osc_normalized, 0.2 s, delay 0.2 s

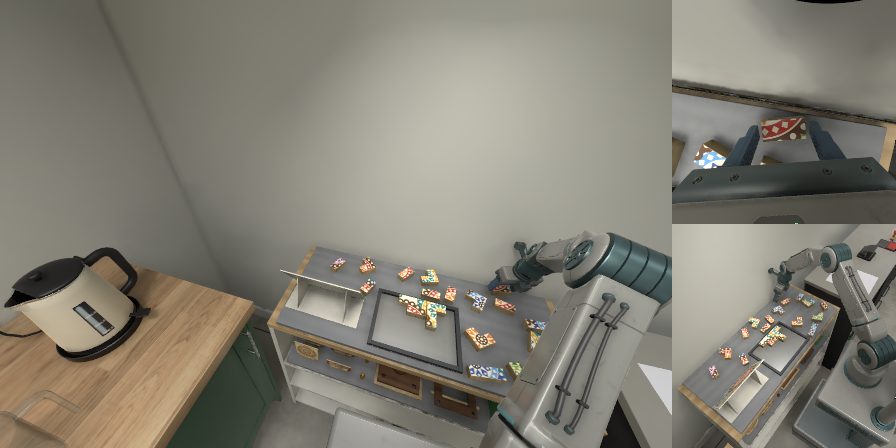R 678 -237 848, 27 6 -96, 22 -98 0, 66. Base. Camera 6 174 1555, 75 22 -62, 28 -96 0

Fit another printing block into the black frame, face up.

[-0.005, -0.002, 0.070, 0.000, 0.000, 0.000, 0.12, 0.000, 0.000, 0.000]
